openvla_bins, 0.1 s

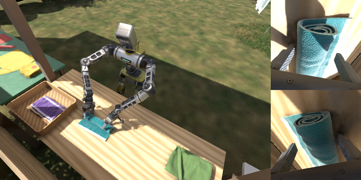R -415 232 1222, -6 97 22, 42 -18 89, 84. L -247 308 1169, -54 74 40, -42 17 -89, 83. Base. Camera 1936, 6 -66 -75

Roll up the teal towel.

127 129 127 128 128 128 192 127 129 127 128 128 128 193 128 128 128
